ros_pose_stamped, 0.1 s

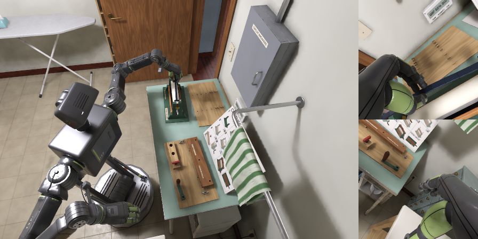R 340 -257 292, 1 0 -100, 82 57 1, 96, tips 15 -12 123, 21 106 124, 4 106 125, -13 107 122, -28 104 102. L 258 595 243, 5 2 -100, -90 -42 -6, 7, tips 15 -35 124, 24 -56 125, 6 -57 125, -10 -42 56, -22 -41 51. Base. Camera 595 -357 1212, -17 56 -81, 94 34 3
right_pose: {position: {x: 0.3395, y: -0.2573, z: 0.2921}, orientation: {x: 0.463, y: 0.887, z: 0.002, w: 0.004}}
right_gripper: {position: 0.0960}
right_thumb: {thumb_x: 0.0149, thumb_y: -0.0121, thumb_z: 0.1231}
right_index: {index_x: 0.0211, index_y: 0.1057, index_z: 0.1242}
right_middle: {middle_x: 0.0040, middle_y: 0.1063, middle_z: 0.1253}
right_ring: {ring_x: -0.0125, ring_y: 0.1067, ring_z: 0.1216}
right_little: {little_x: -0.0281, little_y: 0.1044, little_z: 0.1022}
left_pose: {position: {x: 0.2580, y: 0.5947, z: 0.2433}, orientation: {x: -0.843, y: 0.536, z: -0.018, w: 0.021}}
left_gripper: {position: 0.0069}
left_thumb: {thumb_x: 0.0146, thumb_y: -0.0348, thumb_z: 0.1243}
left_index: {index_x: 0.0239, index_y: -0.0563, index_z: 0.1253}
left_middle: {middle_x: 0.0057, middle_y: -0.0571, middle_z: 0.1247}
left_ring: {ring_x: -0.0104, ring_y: -0.0422, ring_z: 0.0561}
left_little: {little_x: -0.0219, little_y: -0.0414, little_z: 0.0507}
base: {forward: 0.0000, left: 0.0000, turn_left: 0.000}

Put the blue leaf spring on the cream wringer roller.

right_pose: {position: {x: 0.3393, y: -0.2574, z: 0.2922}, orientation: {x: 0.463, y: 0.887, z: 0.003, w: 0.004}}
left_pose: {position: {x: 0.2584, y: 0.5953, z: 0.2301}, orientation: {x: -0.853, y: 0.522, z: -0.019, w: 0.008}}
left_gripper: {position: 0.0000}
left_thumb: {thumb_x: 0.0166, thumb_y: -0.0498, thumb_z: 0.1193}
left_index: {index_x: 0.0220, index_y: -0.0496, index_z: 0.1233}
left_middle: {middle_x: 0.0057, middle_y: -0.0521, middle_z: 0.1237}
left_ring: {ring_x: -0.0106, ring_y: -0.0424, ring_z: 0.0559}
left_little: {little_x: -0.0213, little_y: -0.0410, little_z: 0.0516}
base: {forward: -0.0001, left: -0.0002, turn_left: 0.000}
